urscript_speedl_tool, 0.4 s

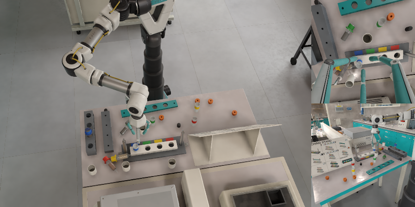R -77 1490 796, 0 100 -1, 88 -1 -48, 45, tips 0 -29 200, 25 14 200, -25 15 200. Base. Camera 1624, 1 83 56, 100 -1 0

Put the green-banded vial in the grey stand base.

speedl(in_tool([0.214, -0.010, 0.043, -0.01, 0.01, 0.00]), a=5)
rq_move(189)
set_thumb([0.000, 0.000, 0.000])
set_index([0.000, 0.000, 0.000])
set_middle([0.000, 0.000, 0.000])
set_base([0.000, 0.000, 0.000])
